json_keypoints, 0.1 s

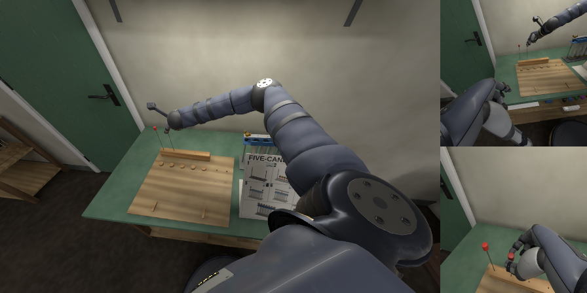R 718 -150 217, 40 41 -82, 71 -70 0, 5, tips 15 32 124, 16 60 125, 6 43 74, -10 40 66, -22 39 60. L 401 341 332, -25 -43 -87, -87 50 0, 72, tips 15 12 123, 16 -105 124, 6 -43 74, -10 -40 66, -22 -39 60. Base. Head -35 47. Camera 116 -45 691, 56 -39 -73, -57 -82 0
{"right": {"points": [670.0, -199.3, 315.7, 709.1, -141.0, 217.5, 726.7, -158.3, 217.4], "thumb": [15.3, 31.9, 123.8], "index": [16.1, 59.8, 125.5], "middle": [6.2, 43.4, 74.3], "ring": [-9.8, 40.3, 66.0], "little": [-21.6, 39.4, 59.6]}, "left": {"points": [430.2, 392.7, 436.5, 360.8, 363.9, 332.3, 440.3, 318.3, 332.3], "thumb": [15.1, 12.3, 123.0], "index": [15.5, -105.5, 123.8], "middle": [5.9, -43.3, 74.0], "ring": [-10.2, -40.1, 66.4], "little": [-21.7, -38.9, 60.0]}, "base": [0.0, 0.0, 0.000], "head": [-0.609, 0.820]}

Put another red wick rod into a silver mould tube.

{"right": {"points": [670.1, -199.4, 315.7, 710.8, -142.8, 217.5, 725.2, -156.9, 217.4], "thumb": [15.3, 34.9, 124.8], "index": [16.1, 54.9, 125.5], "middle": [6.1, 43.4, 74.4], "ring": [-9.8, 40.2, 65.9], "little": [-21.4, 39.4, 59.6]}, "left": {"points": [430.2, 392.7, 436.5, 360.9, 363.8, 332.3, 440.3, 318.3, 332.3], "thumb": [15.0, 12.0, 123.1], "index": [15.7, -105.7, 124.2], "middle": [5.9, -43.3, 73.9], "ring": [-10.2, -40.2, 66.2], "little": [-21.6, -39.0, 60.2]}}
